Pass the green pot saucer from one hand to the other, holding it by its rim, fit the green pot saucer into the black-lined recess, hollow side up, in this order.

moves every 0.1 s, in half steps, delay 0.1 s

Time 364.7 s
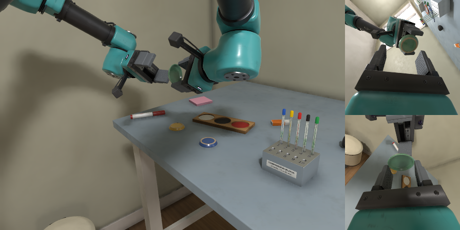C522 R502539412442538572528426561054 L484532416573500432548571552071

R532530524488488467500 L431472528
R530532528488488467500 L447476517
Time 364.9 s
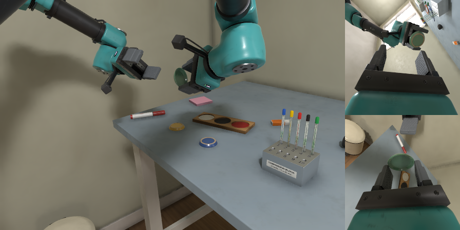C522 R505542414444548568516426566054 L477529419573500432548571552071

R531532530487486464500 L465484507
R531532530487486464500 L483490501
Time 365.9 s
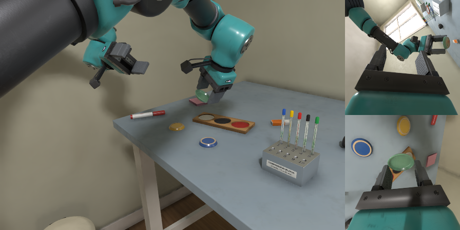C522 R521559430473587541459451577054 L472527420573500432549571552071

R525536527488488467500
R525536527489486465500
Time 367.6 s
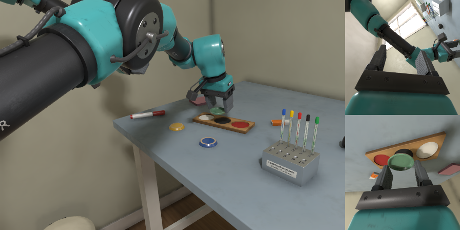C522 R533573440519596520427500569054 L472527420573500432549571552071

R518520528
R516534524
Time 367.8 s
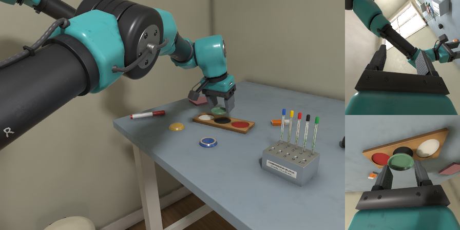C522 R534575443519596520427500569054 L472527420573500432549571552071

R514540516
R509538508501500498500
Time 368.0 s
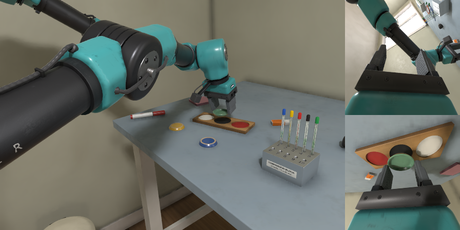C522 R536579445519596520427500569054 L472527420573500432549571552071

R504528505
R501514503
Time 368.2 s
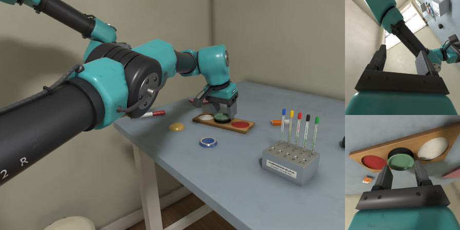C522 R537583446520596521427500568054 L472527420573500432549571552071

hold
R500502500
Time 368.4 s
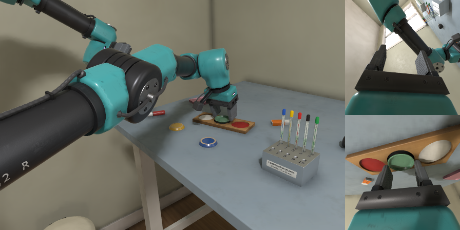C522 R537584446520596521427500569054 L472527420573500432549571552071

hold
hold
R500500500500500500513
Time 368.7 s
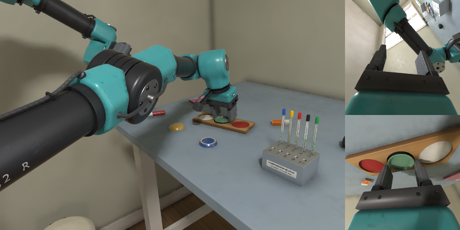C522 R537584446520596521427500569054 L472527420573500432549571552071

hold
hold
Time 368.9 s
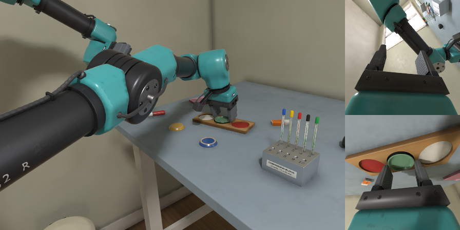C522 R537584446520596521427500569063 L472527420573500432549571552071

hold
R500496500
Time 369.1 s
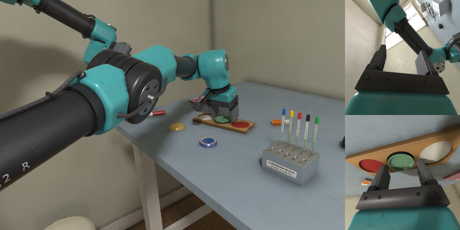C522 R537584446520596521427500569067 L472527420573500432549571552071

R500486500
R496468495
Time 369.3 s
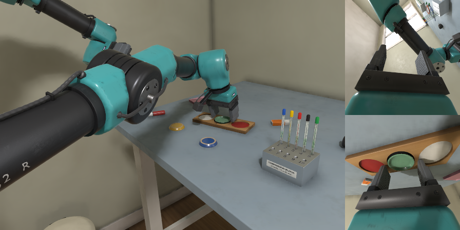C522 R537583446520596521427500569067 L472527420573500432549571552071

R492448490
R486432484
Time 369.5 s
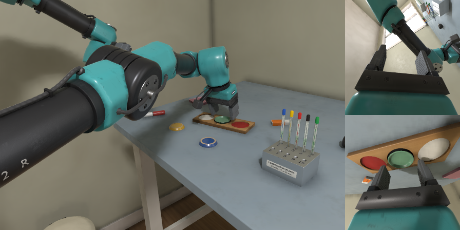C522 R536579445520596521427500569067 L472527420573500432549571551071

R475432475
R468432464
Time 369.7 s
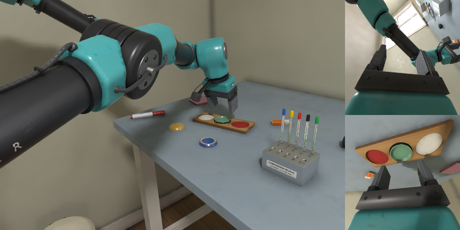C522 R535574444520596521427500569067 L472527420573500432549571551071

R462440458500500500500
R465452462
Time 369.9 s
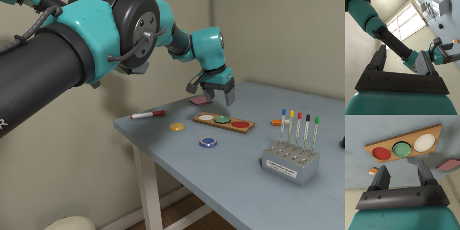C522 R530565439520596521427500569067 L472527420573500432549571551071

R477472476
R490488489
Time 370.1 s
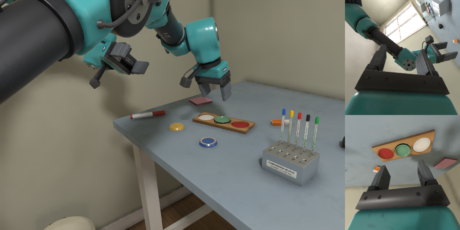C522 R527560435520596521427500569067 L472527420573500432549571551071

hold
R498500499
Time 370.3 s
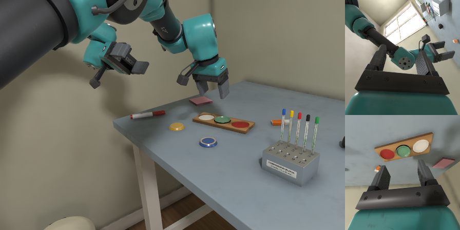C522 R526559434520596521427500569067 L472527420573500432549571551071

hold
hold
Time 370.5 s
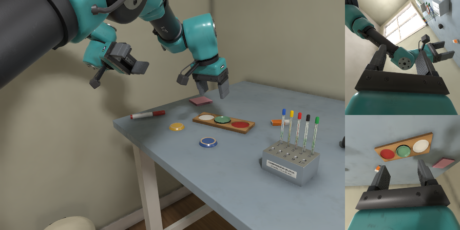C522 R526559434520596521427500569067 L472527420573500432549571552071

hold
hold
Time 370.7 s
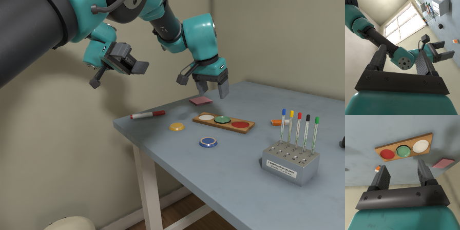C522 R526559434520596521427500569067 L472527420573500432549571552071

hold
hold
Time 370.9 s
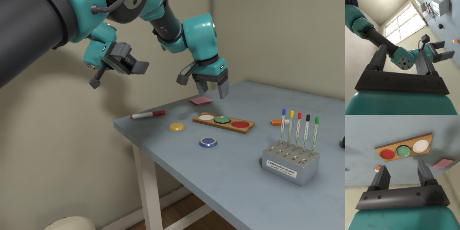C522 R526559434520596521427500569067 L472527420573500432549571552071

hold
hold
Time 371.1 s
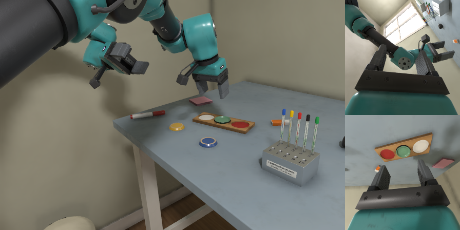C522 R526559434520596521427500569067 L472527420573500432549571552071

hold
hold
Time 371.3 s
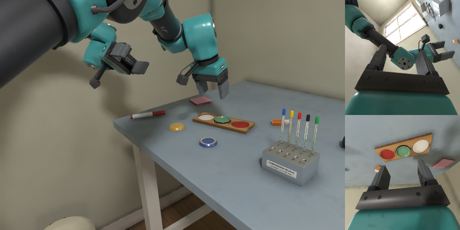C522 R526559434520596521427500569067 L472527420573500432549571552071

done
